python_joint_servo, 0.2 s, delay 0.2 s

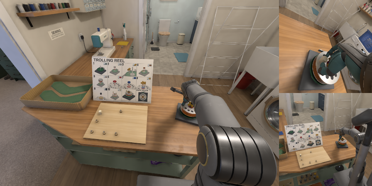R joints -37 7 -43 107 -22 37 53, 517 -66 90, 5 6 -100, 75 -66 0, 13, tips 15 21 90, 14 57 91, 6 37 56. Torso joints 384. Base. Camera 24 166 566, 76 7 -64, 9 -100 0
arm.servo_j([-0.648, 0.131, -0.745, 1.860, -0.380, 0.652, 0.920])
arm.gripper.move(0.013)
arm.move_thumb(0.015, 0.021, 0.090)
arm.move_index(0.014, 0.057, 0.091)
arm.move_middle(0.006, 0.037, 0.056)
torso.move(0.384)
base.move(0.000, 0.000, 0.000)

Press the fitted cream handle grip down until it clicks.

arm.servo_j([-0.651, 0.115, -0.739, 1.821, -0.377, 0.704, 0.907])
arm.gripper.move(0.008)
arm.move_thumb(0.014, 0.026, 0.091)
arm.move_index(0.014, 0.053, 0.091)
arm.move_middle(0.006, 0.036, 0.062)
base.move(0.000, 0.000, -0.001)
